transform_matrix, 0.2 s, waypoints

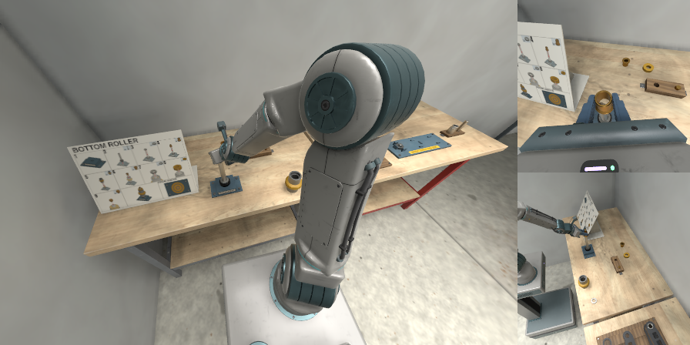R 542 167 222, 71 26 -65, 35 -94 0, 30. Base. Camera -1 134 699, 64 -15 -75, -23 -97 0
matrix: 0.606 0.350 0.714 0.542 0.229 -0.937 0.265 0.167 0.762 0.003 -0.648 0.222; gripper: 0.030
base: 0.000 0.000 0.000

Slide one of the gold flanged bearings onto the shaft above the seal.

matrix: 0.608 0.344 0.716 0.539 0.224 -0.939 0.261 0.174 0.762 0.002 -0.647 0.219; gripper: 0.020
